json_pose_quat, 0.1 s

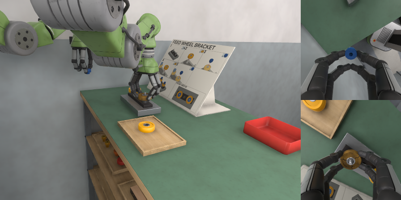R 545 -79 67, 0 0 -100, 1 100 0, 34, tips 19 -25 145, 18 25 145, -18 26 146, -18 -26 146. L 532 217 135, 0 0 -100, -94 -35 0, 22, tips 19 19 146, 18 -19 147, -18 -6 142, -18 6 142. Base. Camera -149 -426 323, 86 40 -33, 44 -90 5
{"right": {"position": [0.545, -0.079, 0.067], "rotation": [0.000, 0.004, 1.000, -0.002], "gripper": 0.034, "thumb": [0.019, -0.025, 0.145], "index": [0.018, 0.025, 0.145], "middle": [-0.018, 0.026, 0.146], "ring": [-0.018, -0.026, 0.146]}, "left": {"position": [0.532, 0.217, 0.135], "rotation": [0.002, 0.822, -0.569, 0.002], "gripper": 0.022, "thumb": [0.019, 0.019, 0.146], "index": [0.018, -0.019, 0.147], "middle": [-0.018, -0.006, 0.142], "ring": [-0.018, 0.006, 0.142]}, "base": [0.000, 0.000, 0.000]}

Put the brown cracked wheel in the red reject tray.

{"right": {"position": [0.545, -0.083, 0.090], "rotation": [0.000, 0.009, 1.000, -0.002], "gripper": 0.020, "thumb": [0.018, -0.015, 0.142], "index": [0.018, 0.010, 0.141], "middle": [-0.018, 0.010, 0.141], "ring": [-0.018, -0.010, 0.141]}, "left": {"position": [0.532, 0.218, 0.135], "gripper": 0.007, "thumb": [0.019, 0.001, 0.139], "index": [0.020, 0.005, 0.137], "middle": [-0.018, 0.003, 0.138], "ring": [-0.018, -0.004, 0.138]}}
